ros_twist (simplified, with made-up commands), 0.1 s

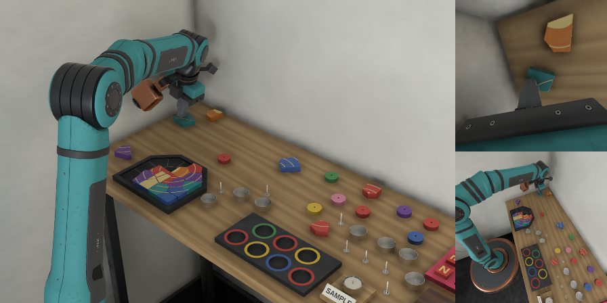R 745 357 30, 1 25 -97, 0 -97 -25, 0. Camera -423 -929 992, 61 58 -54, 67 -74 -3

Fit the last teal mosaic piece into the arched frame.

twist: {linear: {x: 0.000, y: -0.086, z: 0.000}, angular: {x: 0.00, y: 0.00, z: 0.00}}
gripper: {position: 0.001}
